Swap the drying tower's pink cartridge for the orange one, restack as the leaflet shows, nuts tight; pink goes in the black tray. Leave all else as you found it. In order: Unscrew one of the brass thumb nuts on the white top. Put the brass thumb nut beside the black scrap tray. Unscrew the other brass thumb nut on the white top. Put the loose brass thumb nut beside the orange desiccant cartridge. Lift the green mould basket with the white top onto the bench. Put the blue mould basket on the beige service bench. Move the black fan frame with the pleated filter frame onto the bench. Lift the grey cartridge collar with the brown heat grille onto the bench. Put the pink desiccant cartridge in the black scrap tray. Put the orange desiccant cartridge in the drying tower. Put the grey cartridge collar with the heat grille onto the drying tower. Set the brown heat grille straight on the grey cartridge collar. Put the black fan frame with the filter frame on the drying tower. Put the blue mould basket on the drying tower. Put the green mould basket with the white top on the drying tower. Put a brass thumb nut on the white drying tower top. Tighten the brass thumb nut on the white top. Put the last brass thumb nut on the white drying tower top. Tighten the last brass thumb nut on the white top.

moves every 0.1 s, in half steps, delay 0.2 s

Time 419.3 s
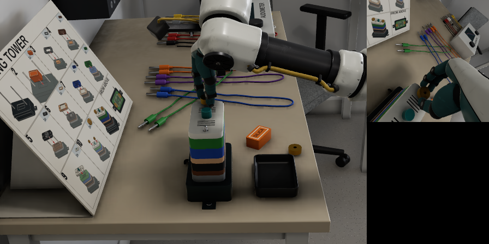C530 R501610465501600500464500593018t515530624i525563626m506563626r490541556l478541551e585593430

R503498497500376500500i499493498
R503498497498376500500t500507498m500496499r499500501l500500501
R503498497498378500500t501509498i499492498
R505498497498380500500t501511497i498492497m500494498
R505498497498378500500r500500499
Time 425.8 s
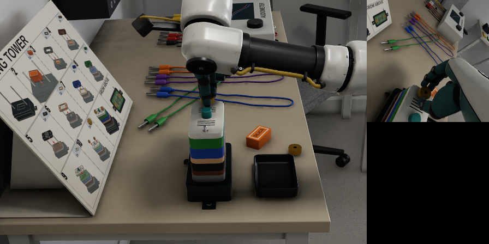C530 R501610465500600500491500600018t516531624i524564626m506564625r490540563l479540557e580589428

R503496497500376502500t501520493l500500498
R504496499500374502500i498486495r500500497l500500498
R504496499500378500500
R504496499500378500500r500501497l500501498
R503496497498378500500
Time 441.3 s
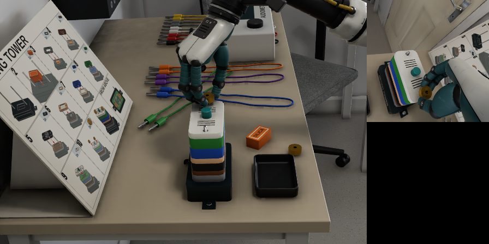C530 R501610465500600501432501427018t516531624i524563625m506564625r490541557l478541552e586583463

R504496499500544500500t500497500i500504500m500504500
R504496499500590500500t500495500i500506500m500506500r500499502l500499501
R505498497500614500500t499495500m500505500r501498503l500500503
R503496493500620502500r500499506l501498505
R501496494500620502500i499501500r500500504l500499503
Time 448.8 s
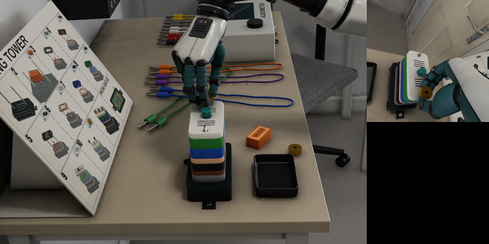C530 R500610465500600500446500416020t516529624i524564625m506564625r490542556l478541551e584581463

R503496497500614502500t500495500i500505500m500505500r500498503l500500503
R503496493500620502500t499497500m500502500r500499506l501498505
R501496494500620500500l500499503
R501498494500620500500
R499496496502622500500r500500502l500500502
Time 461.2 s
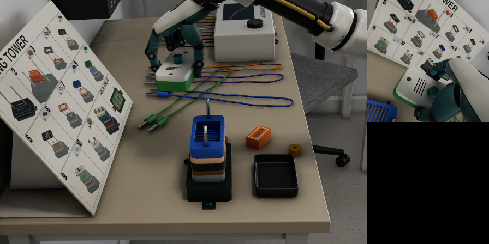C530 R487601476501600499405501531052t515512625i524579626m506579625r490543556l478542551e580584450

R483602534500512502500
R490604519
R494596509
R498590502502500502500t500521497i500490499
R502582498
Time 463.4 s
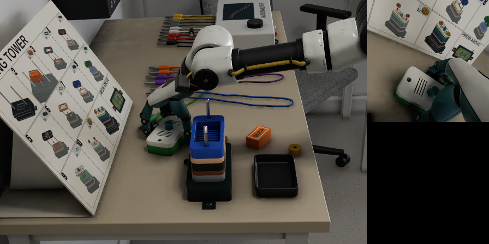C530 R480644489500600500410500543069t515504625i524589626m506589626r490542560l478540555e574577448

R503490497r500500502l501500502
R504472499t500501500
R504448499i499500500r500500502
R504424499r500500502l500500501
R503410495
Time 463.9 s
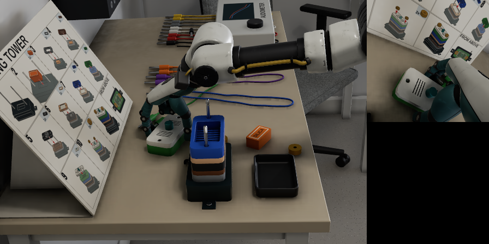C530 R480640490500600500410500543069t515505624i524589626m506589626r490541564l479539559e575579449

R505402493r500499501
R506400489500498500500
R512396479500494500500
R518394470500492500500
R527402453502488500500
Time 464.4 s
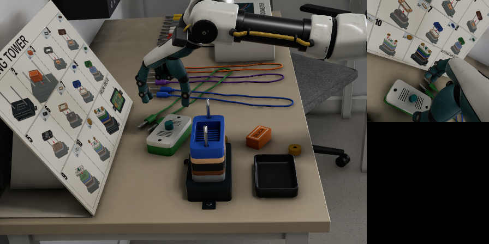C530 R481617488500600500409500542069t515505624i523589626m506589626r490540566l478539559e578581451

R534420438502484498500
R543448415502478498500
R551474403502474498500
R553494396502472498500
R552502399502472500500
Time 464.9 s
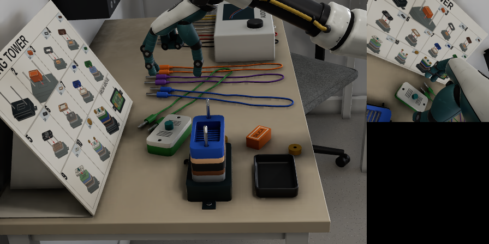C530 R488601474500600502405500530069t515505624i523589626m506589626r490540566l478539559e580585449

R546520410502474500500
R536542431502480498500
R520562461
R508574482
R503572495
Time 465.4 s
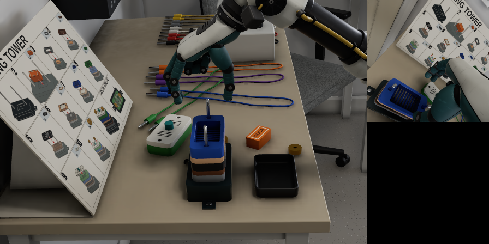C530 R499608453500600504400500510069t515505624i523589626m506589626r490540566l478539559e591598437

R502558498
R502544498
R502530498t500506500i500496500m500494500
R502516498t500512500i500490500m500488500
Ri500490500
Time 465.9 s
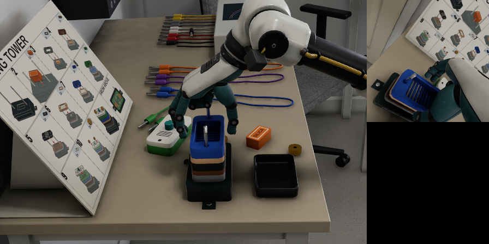C530 R499621453501600503400501510069t515505624i523589626m506589626r490540566l478539559e596601437

Rt500504500i500496500
Rt500502500m500498499
Rt501510499i500497499m500495498r500501498l501500499
Rt501519498i500493499m500491498r500500497l501500497
Rt501521497i500491499m500490498r500500497
Rt501521497i499490499m499488498r500500497l501500497
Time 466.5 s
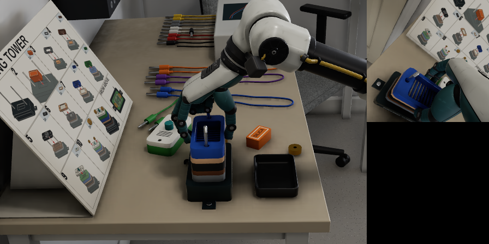C530 R499623453501600503400500510054t515512625i523581625m507581625r490540565l479539559e596602437

Rt501521497r500500497
Rr500500497l500500498
Rr500500497l500500498
hold
Rr500501498l500501498
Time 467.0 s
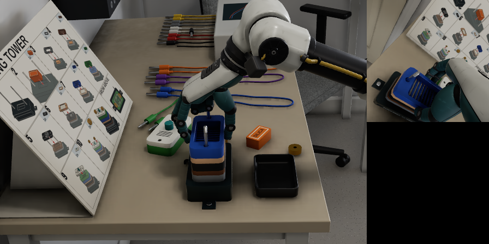C530 R499623453501600503400500510053t515513625i523580625m506580625r490540561l479539555e596602437

R502482498
R502460498
R502436498r499501498l500501499
R502424498
R502418502
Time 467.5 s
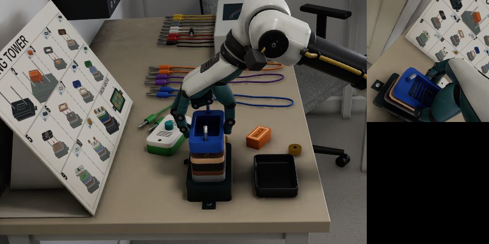C530 R499617453501600503400500510053t515513625i523580625m506580626r490541557l479541552e594600437

R504418507r500502499l500501499
R506432529
R511454563
R516476593
R517490609
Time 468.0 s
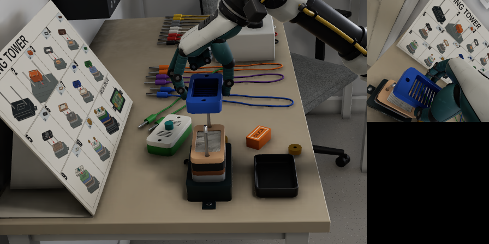C530 R500601459501600504400500510053t515512625i523580625m506580626r490543556l478542551e589595444

R518502615
R518516611
R518534604
R516556595
R514572585
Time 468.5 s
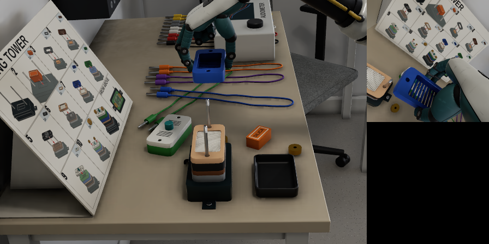C530 R503602484501600503400501510053t515513625i523580625m506580626r490543556l478542551e595591464

R515580581t500521496m500488497
R512582567
R510586547
R505588523
R504588507
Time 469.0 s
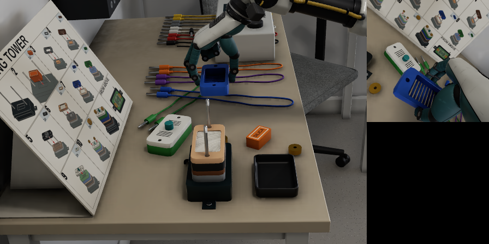C530 R506624505501600503400501510053t514513624i523580625m506580625r490543556l478542551e604588476

R502572498
R501552496
R502534498
R502526500
R503518497
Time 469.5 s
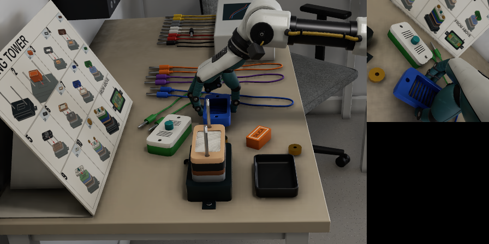C530 R506641506501600503400501510052t514513624i523580625m506580625r490543556l478542551e603591472

hold
hold
R502496498500498500500
hold
hold
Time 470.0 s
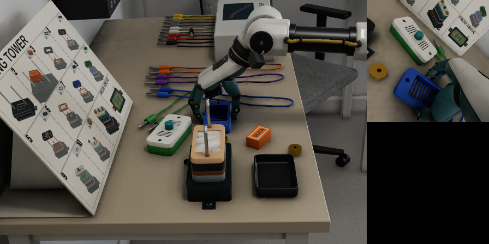C530 R506644506501600503400500510052t514512624i523580625m506580625r490543556l478542551e603592471

Rt500516498i500493499m500491498
Rt500505500i500498500m500497500
Rt500499500i500501500m500501500
Rt500497500i500503500m500503500
Rt500496500i500505500m500505500
Rt500493500i500508500m500508500r500498504l501498503
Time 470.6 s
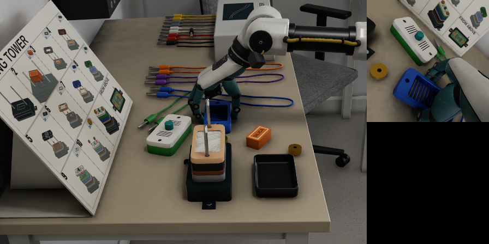C530 R506644506501600503400500509056t514510624i523581625m506581626r490543556l478542551e603592471

Rt501495500i500506500m500506500r500499504l500499503
Rt501498500i500503500r500498507l501498505
Rr500500504l500499503
R502494498r500500503
R502490498r500500502l500500502
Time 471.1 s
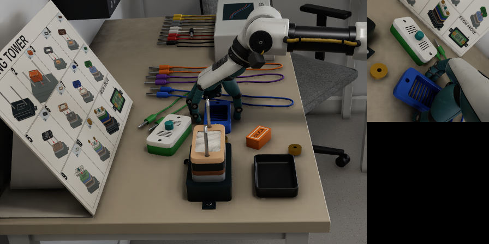C530 R506644506501600503400500509069t515504624i523589625m506589626r490541562l478540555e603592471

R502470498r500500502
R502446500r500500502
R502420500l500500502
R503406495r500499501
R501400484r500499501
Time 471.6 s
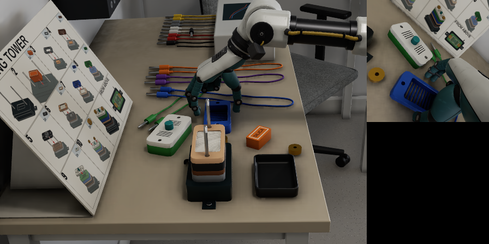C530 R506638506501600503400500509069t515505624i523589625m506589626r490541565l478540558e604591472

R498402470l501499501
R494406444
R492412424
R489418410502500500500
R488424406
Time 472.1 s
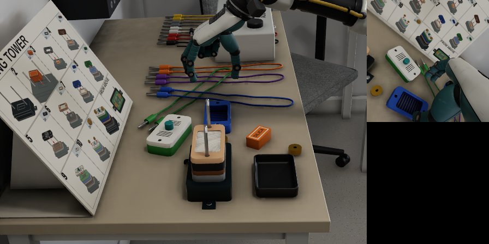C530 R505615499500600503400500509069t515505624i523589625m506589626r490540566l479539560e604588476

R486442397
R486462388
R487482384
R487492382502500500500
R487508390
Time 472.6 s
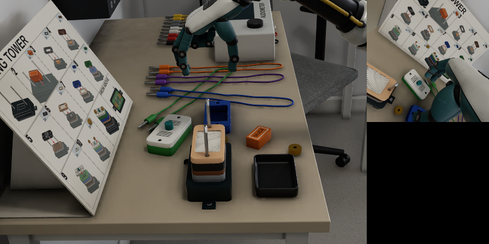C530 R502601475500600504400500509069t515505624i523589625m506589625r490540566l479539560e594592461

R487522403
R494548434
R499570467
R502586491
R502584500
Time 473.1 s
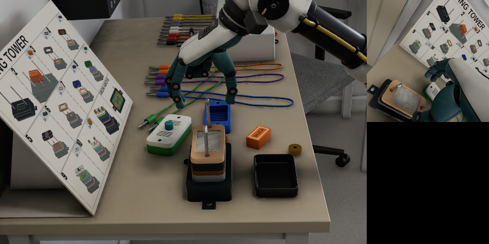C530 R499610452501600505400500509069t515505624i523589625m506589625r490540566l479539560e592598436

R502574498
R501564496
R501548496
R502534498t500507500i500494500m500494500
R502516500t500512500i500488500m500488500
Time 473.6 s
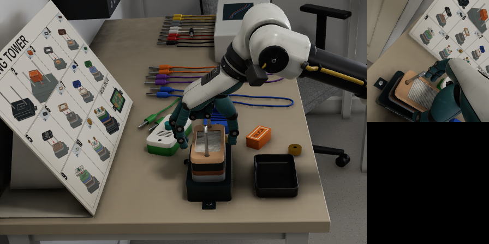C530 R499628452501600505400500509069t515505624i523589625m506589625r490540566l479539560e597602435

Rt500502500i500499500m500499500
Rt500506500i500498500m500498499r500500499l500501499
Rt500513499i500495500m500496499r500500497l500500497
Rt501522497i499490499m500490498l501500497
R502496498t501520497r500500497l501500497
Rt501521497i499489499m500489498r500500497l501501497
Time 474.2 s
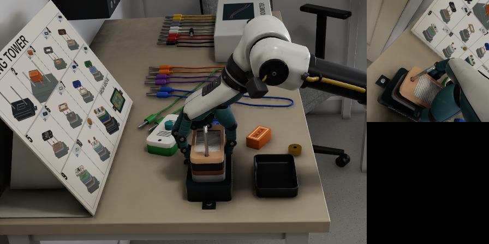C530 R499630452501600505400500509054t515513624i524582626m506582625r490540564l479539558e598603435

Rr500500497
Rr500500497l500500498
Rr500500497l500500498
hold
R502484498m499490498r500501498l500501498
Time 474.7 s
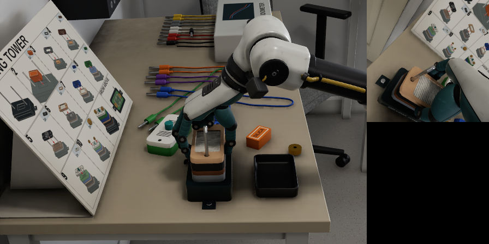C530 R499630452501600505400500509053t515513624i523581625m507581625r490540560l479540554e598603435

R502462498
R502440498
R502426500r499501499l500501499
R502420500
R502418498
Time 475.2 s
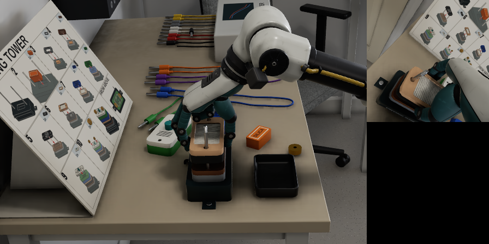C530 R499625452501600505400500509053t515513624i523581625m506581625r491541557l479541552e597602435

R502420502r500502499
R503422505
R506434527
R511456559
R515476589
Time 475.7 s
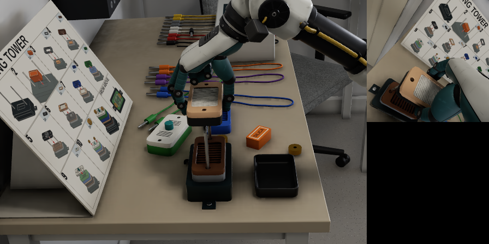C530 R499606452500600505400500509053t515513624i523581625m506581625r490543556l478542551e590598436

R519488606
R520498610
R519508608
R517524601
R516546593
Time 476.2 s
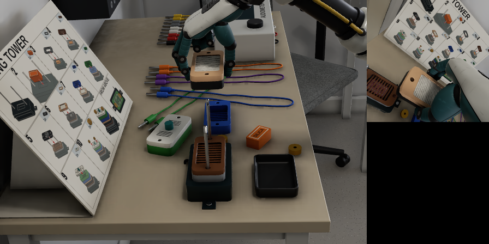C530 R502601476501600505400500509053t515513624i523581625m506581625r490543556l478542551e595592462

R514562583
R514572583
R513576571
R509578553
R507580531
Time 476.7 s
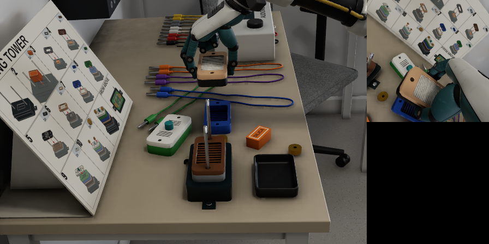C530 R505616499501600505400501509053t515513624i523581625m506581625r490543556l478542551e603589475

R504578511
R504564499
R503544497
R502530498
R502524498
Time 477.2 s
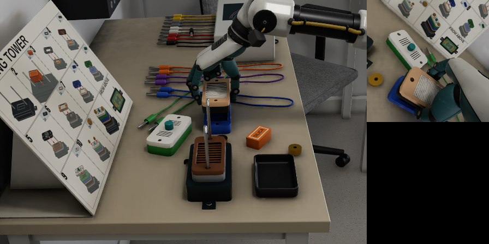C530 R506634505501600505400500509053t515513624i523581625m506581625r490543556l478542551e605591473

R502516498
hold
R502498498
hold
hold
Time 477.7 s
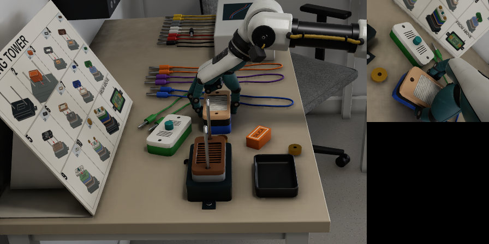C530 R506640505501600505400500509053t515513624i523581625m506581625r490543556l478542551e604592471

Rt501516498i500492499m500493499
Rt500505500i500497500m500498500
Rt500499500i500501500m500501500
Rt500497500i500503500m500503500
Rt500495500i500505500m500505500
Rt500492500i500508500m500507500r500498504l500500503
Rt500494500i500505500m500504500r500499503l500499503
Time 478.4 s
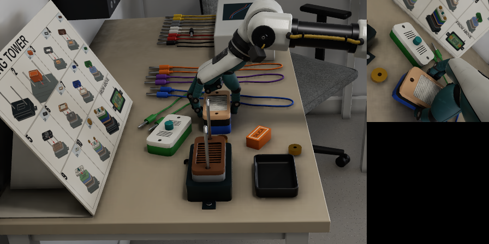C530 R506640505501600505400500509058t515511625i523583625m506584625r490543556l478542551e604592471

Rt500497500i500502500m500502500r500498507l501498506
hold
Rt500501500r500500504l500500503
R502490498r500500502l500500502
R502470498r500500502
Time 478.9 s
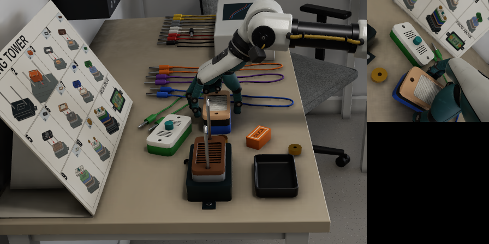C530 R506640505501600505400500509070t515504625i524589626m506589625r490540563l479539557e604592471

R502444498
R503420495l500500501
R502406489
R498402470
R495404448
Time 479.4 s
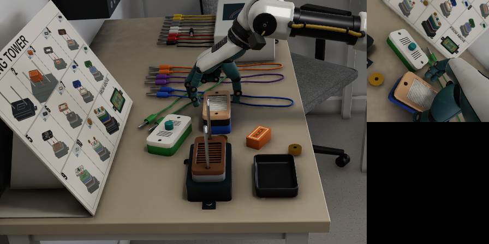C530 R506629505501600505400500509069t515505625i524589626m506589625r490541566l478539559e605590475

R492410426
R489414412502500500500
R487424403
R486438395
R486462386
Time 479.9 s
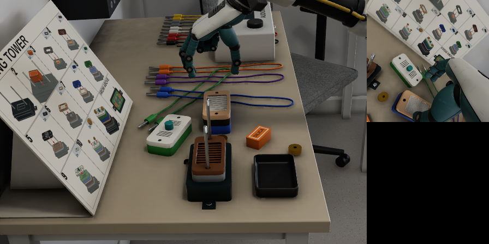C530 R505609492500600506400500509069t515505625i524589626m506589625r490541566l478539559e601590471

R485482381502500500500
R485494381
R485502383502500500500
R490526406
R494554434
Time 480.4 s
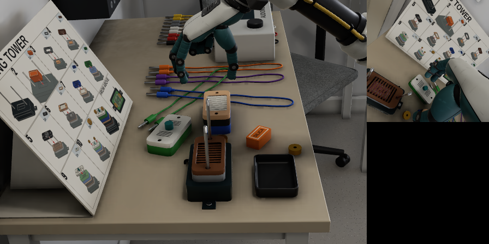C530 R500601462500600507400500510069t515505625i524589626m506589625r490541566l478539559e589596442

R499574467
R500584490
R502586500
R502586500
R502576498
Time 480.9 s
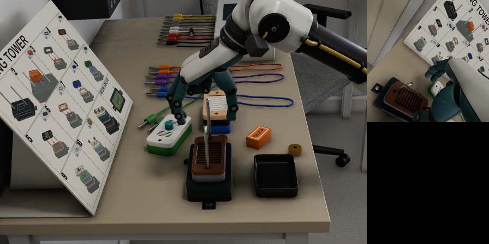C530 R499617451501600507400500510069t515505625i524589626m506589625r490541566l478539559e595601433

R502564498
R502548498
R503534497t500505500i500495500m500494500
R503518497t500511500i500489500m500488500
Rt500511500i500489500
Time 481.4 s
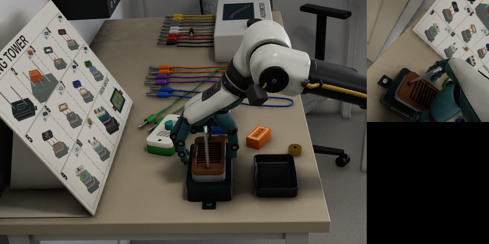C530 R499634451501600507400500510069t515505625i524589626m506589625r490541566l478539559e599604432

Rt500503500i500499500m500499500
Rt501510499i500499500m500497499r500500498l501500498
Rt501518497i499495499m500493498r500500497
Rt501518497i499493499m500491498l501500497
Rt501520497i499488499m500487498r500500497
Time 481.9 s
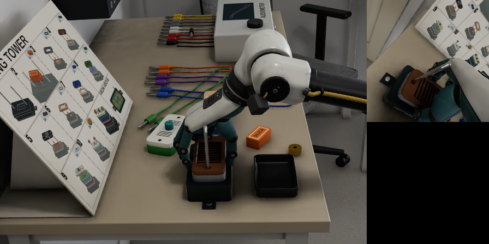C530 R499636451501600507400500510054t515513625i524582626m506582625r490541565l479540558e599604432

Rr500500497l501500498
Rr500500497l500500498
Rr500500497l500500498
hold
R502484498t501521497r500501497l500501498
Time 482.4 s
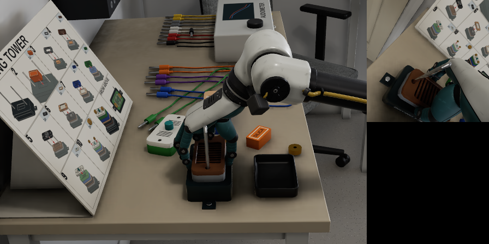C530 R499636451501600507400500510052t515513624i523581626m506581625r490540560l479540555e599604432

R502462498
R502438498
R502426498r499501499l500501498
R502420498
R502420500
